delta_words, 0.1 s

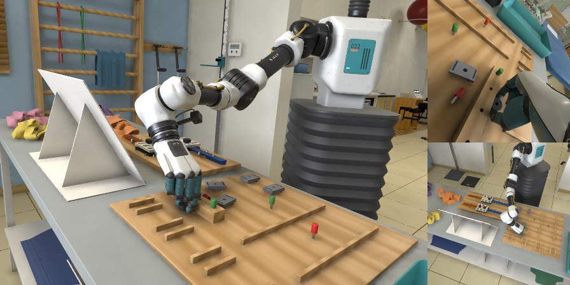R -44 292 619, 0 100 0, 64 0 -77, 10, tips 15 30 124, 16 66 125, 6 43 71, -10 40 63, -21 39 57. Base. Camera 315, 2 24 97, 100 -7 0

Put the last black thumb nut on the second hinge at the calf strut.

R up 1 tipaway 0 close 10t501510498i501491498m500500497r500500498l501501498 B500500500
